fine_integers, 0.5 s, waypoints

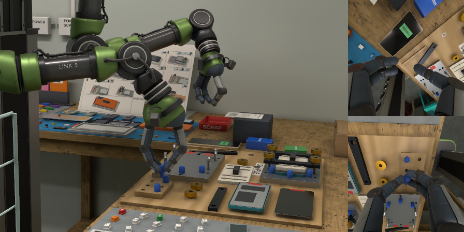R 352 -96 68, 0 0 -100, -99 -12 0, 4, tips 0 -11 145, 12 10 147, -12 10 147. L 366 340 129, 0 0 -100, 68 -73 0, 28, tips 0 23 129, 12 -22 130, -12 -22 130. Base. Camera 669 -1224 411, -25 95 -20, 97 26 3
35196,-9636,6824,23439,-20882,70,396,0,-1086,14540,1151,1010,14714,-1152,1030,14704,36565,34038,12943,29212,11484,0,2836,0,2321,12912,1152,-2225,13045,-1152,-2225,13044,0,0,0

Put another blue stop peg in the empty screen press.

33463,9689,9010,21332,-23017,102,0,0,-701,14413,1151,510,14515,-1152,630,14504,36593,34071,12917,29205,11482,0,2878,0,2342,12920,1151,-2252,13057,-1152,-2252,13056,7,-12,-2
